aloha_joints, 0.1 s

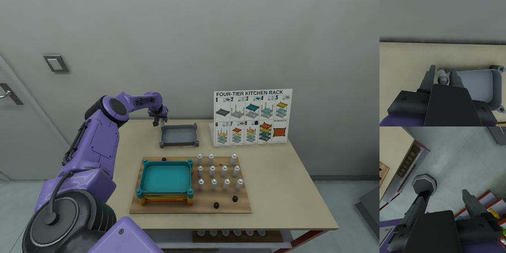R joints 165 -15 -52 100 52 -99 -23, 373 -453 475, 0 0 -100, 0 -100 0, 94. L joints 96 51 31 44 -35 -42 18, 607 634 81, 36 18 -92, 47 -88 1, 38. Torso joints 833. Base. Head 38 44. Camera 116 51 734, 57 44 -69, 61 -79 0
[1.680, 0.891, 0.548, 0.767, -0.619, -0.729, 0.320, 0.40, 2.876, -0.268, -0.905, 1.752, 0.908, -1.732, -0.396, 1.00, 0.833, 0.000, 0.000, 0.000, 0.656, 0.761]

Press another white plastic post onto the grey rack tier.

[1.764, 0.912, 0.507, 0.825, -0.650, -0.747, 0.356, 0.40, 2.877, -0.268, -0.905, 1.753, 0.908, -1.732, -0.397, 1.00, 0.833, 0.000, 0.000, 0.000, 0.654, 0.761]
